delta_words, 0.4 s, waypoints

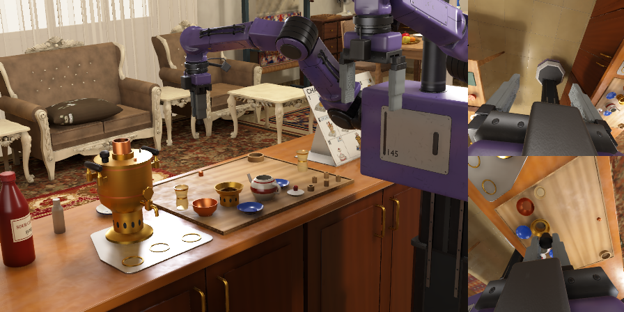R -118 462 1935, 0 100 0, -43 0 90, 24. L 242 275 1217, 0 100 0, -69 0 72, 94. Base. Camera 1684, -1 29 96, 100 3 0

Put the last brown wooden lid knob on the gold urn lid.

R left 3 up 7 near 11 ccw 3 close 24 L away 1 B500500500
